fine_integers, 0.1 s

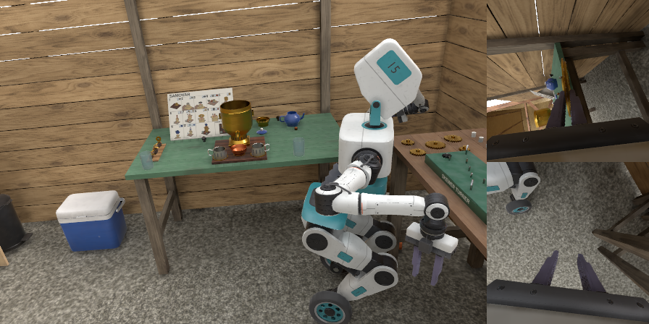R 244 -557 738, 0 0 -100, 87 -49 0, 46. L 81 689 799, -94 11 -32, 32 -4 -95, 11. Base. Camera 62 -1529 1619, -33 83 -45, 94 32 -10
24390,-55745,73826,27081,15887,-65,4580,8052,68901,79903,-15103,-13402,9627,1083,0,0,0

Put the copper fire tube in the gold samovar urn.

24373,-55771,73807,27093,15889,-57,4580,3952,66396,81066,-13679,-11829,10456,0,-4,4,-1
